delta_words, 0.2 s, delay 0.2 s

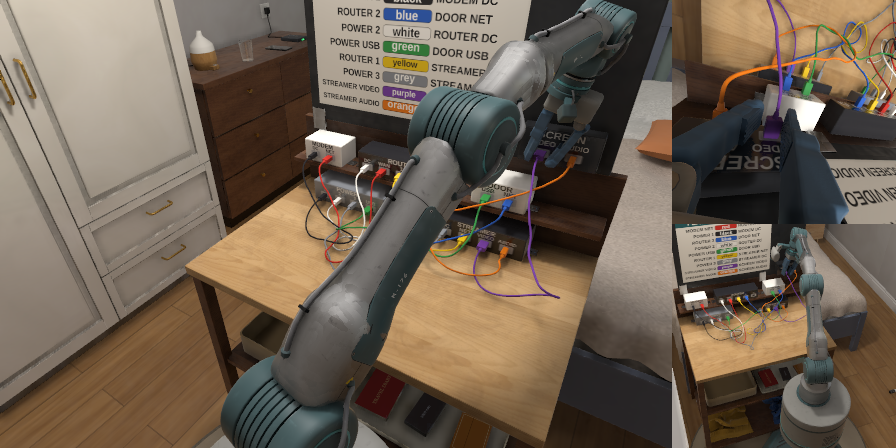R 377 400 813, -16 97 19, -81 -24 54, 27. Base. Camera 645, -3 56 83, 100 5 0

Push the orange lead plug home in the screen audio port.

R left 25 up 54 near 43 tipaway 3 tipright 3 open 23 B500500500
